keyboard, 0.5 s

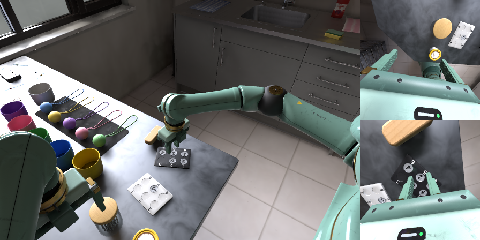R -34 653 557, -8 99 6, 68 1 73, 33. L -211 450 184, 1 100 0, 68 -1 73, 110. Camera 689, -1 68 73, 100 1 0

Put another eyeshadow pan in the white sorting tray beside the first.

R> f12 s1
